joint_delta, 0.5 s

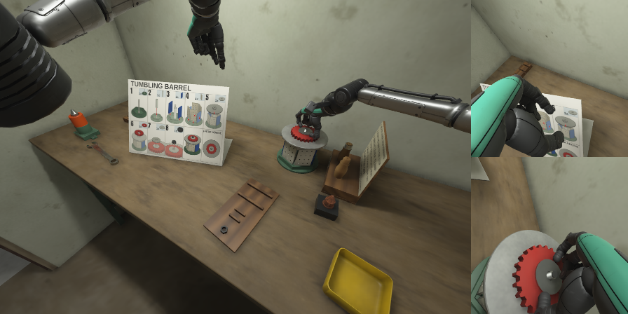R joints 101 44 -104 70 86 -43 9, 679 -261 134, 8 -8 -99, 94 34 5, 31, tips 16 16 107, 15 79 109, 6 43 68, -10 42 60, -22 40 55. L joints 115 9 -90 47 72 -78 71, 694 49 368, 14 -21 -97, -89 -46 -3, 17, tips 15 -23 124, 16 -67 125, 6 -43 74, -10 -40 66, -21 -39 59. Torso joints 282. Base. Head 0 36. Camera 125 0 495, 76 0 -66, 0 -100 0

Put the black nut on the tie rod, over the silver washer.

R560502508501535440481502t500499501i500500500m500500504r500500501l500499503 L477633502755486515528500t500499500i499498500m500499500r500500500l501500500 B500500500
